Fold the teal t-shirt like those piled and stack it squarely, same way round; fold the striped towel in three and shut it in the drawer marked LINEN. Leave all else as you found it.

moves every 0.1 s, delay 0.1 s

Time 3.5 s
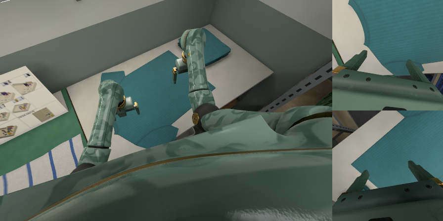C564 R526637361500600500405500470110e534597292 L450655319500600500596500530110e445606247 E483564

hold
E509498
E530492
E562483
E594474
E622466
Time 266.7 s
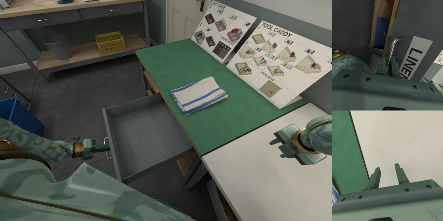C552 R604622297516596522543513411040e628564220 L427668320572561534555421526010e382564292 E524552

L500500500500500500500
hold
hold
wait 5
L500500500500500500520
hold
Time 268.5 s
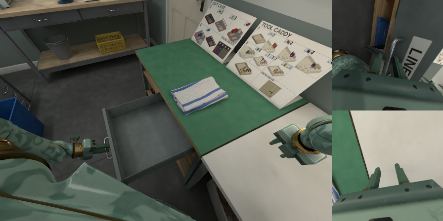C552 R604621297516596522543513411040e628564220 L426668320572561534555421526030e382563292 E524552

L488490494
L490491495
L492493496
L494493497
L495491497
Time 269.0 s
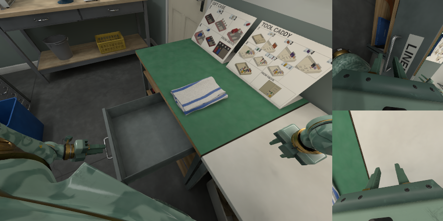C552 R604621297516596522543513411040e628564220 L420663317572561534555421526030e379558290 E524552

L496489498
L497487499
L499484500
L501482501500500501500
L503479502
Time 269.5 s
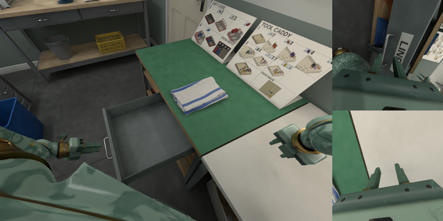C552 R604621297516596522543513411040e628564220 L419656316572561534555421526030e377552289 E524552

L505476503
L507474504
L508473505500500500477
L508473505
L508472506
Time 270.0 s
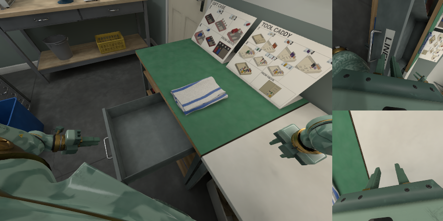C552 R604621297516596522543513411040e628564221 L423641319571562534556422526004e373537286 E524552

L509473506
L510473506
L510473506
L510474506
L510477505
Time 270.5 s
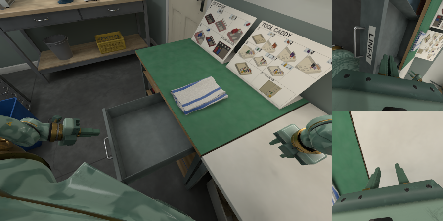C552 R604621297516596522543513411040e628564221 L428628322571562534556422526004e373528283 E524552

L509481505
L506487504
hold
hold
hold
L500499499
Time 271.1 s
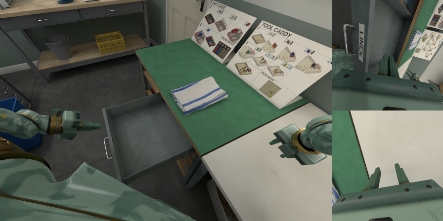C552 R604621297516596522543513411040e628564220 L431621324571562534556421526004e373521281 E524552

hold
L502501502500501500500
L506504507501502501500
L510507513503502502500
L516510519505503503500
L522512526507503503500
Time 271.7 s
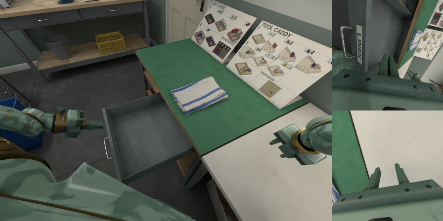C552 R604621297516596522543513411040e628564220 L434623328571562534558422522004e373527284 E524552

L528513532508503504500
L534512538509503505500
L539509543510502505500
L544506547511501504500
L549501550511499504500
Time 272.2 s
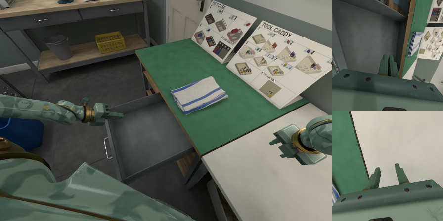C552 R604621297516596522543513411040e628564221 L453630348568561540565424506004e378548293 E524552

L552496552510497504500e526547521
L553491551509495503500
L552487547506493502500e537548517
L550484543504492502500e542545516
L548483537501492502500e547542514
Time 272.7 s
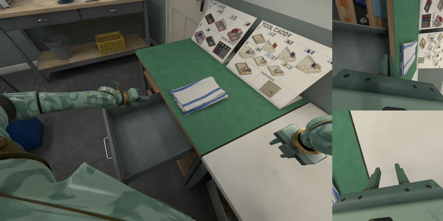C552 R604621297516596522543513411040e628564220 L479627373562558553568427499004e392568302 E524552

L547483530498491501500e552539511
L544485522495492500500e554535508
L540488513493494500500e554529505
L538491506490496500500e554524503
L536494499488497499500e553519500
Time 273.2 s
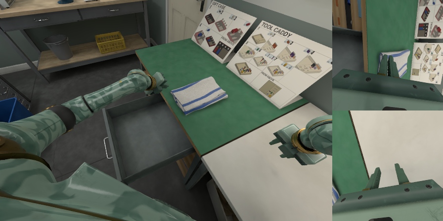C552 R604622297516596522543513411040e628564220 L506619388554563556569429514004e426590309 E524552

L534496492488499499500e550515498
L532497488488501500500e546510496
L529499485488503500500e541507495
L526500483489504499500e536504495
L522500484491504499500e529502495
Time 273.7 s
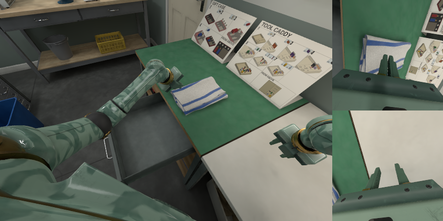C552 R604621297516596522543513411040e628564220 L523618382556574538568433529004e449595307 E524552

L518499486493503499500e524501495
L513500489495503500500e517501496
L508500492497502500500e510500498
hold
L500499499
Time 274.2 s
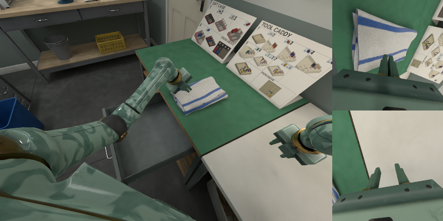C552 R604621297516596522543513411040e628564220 L531618376558577528569436533004e457595305 E524552

hold
L500500500
hold
L500502500
L501505501
L502508501
